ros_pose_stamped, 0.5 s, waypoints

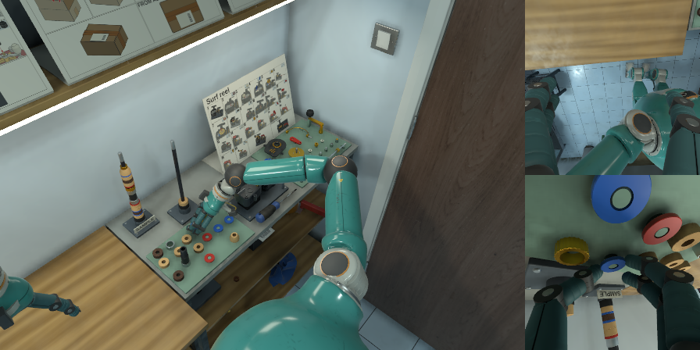R 594 -141 28, 27 56 -78, -78 61 17, 23, tips 0 -20 145, 12 22 147, -12 19 146. L 293 328 396, 0 0 -100, 0 -100 0, 126, tips 0 75 145, 12 -74 147, -12 -74 147. Base. Camera -176 228 1058, 55 -46 -70, -64 -77 1
right_pose: {position: {x: 0.5944, y: -0.1413, z: 0.0285}, orientation: {x: -0.388, y: 0.860, z: 0.212, w: 0.254}}
right_gripper: {position: 0.0233}
right_thumb: {thumb_x: 0.0000, thumb_y: -0.0201, thumb_z: 0.1453}
right_index: {index_x: 0.0115, index_y: 0.0220, index_z: 0.1466}
right_middle: {middle_x: -0.0115, middle_y: 0.0187, middle_z: 0.1458}
left_pose: {position: {x: 0.2926, y: 0.3278, z: 0.3961}, orientation: {x: 1.000, y: 0.000, z: 0.000, w: 0.000}}
left_gripper: {position: 0.1261}
left_thumb: {thumb_x: 0.0000, thumb_y: 0.0751, thumb_z: 0.1454}
left_index: {index_x: 0.0115, index_y: -0.0741, index_z: 0.1465}
left_middle: {middle_x: -0.0115, middle_y: -0.0741, middle_z: 0.1465}
base: {forward: 0.0000, left: 0.0000, turn_left: 0.000}

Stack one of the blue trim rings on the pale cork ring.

right_pose: {position: {x: 0.5988, y: -0.1463, z: 0.0959}, orientation: {x: -0.370, y: 0.868, z: 0.207, w: 0.259}}
right_gripper: {position: 0.0081}
right_thumb: {thumb_x: 0.0000, thumb_y: -0.0159, thumb_z: 0.1441}
right_index: {index_x: 0.0115, index_y: 0.0169, index_z: 0.1448}
right_middle: {middle_x: -0.0115, middle_y: 0.0175, middle_z: 0.1457}
left_pose: {position: {x: 0.2926, y: 0.3277, z: 0.3961}, orientation: {x: 1.000, y: 0.000, z: 0.000, w: 0.000}}
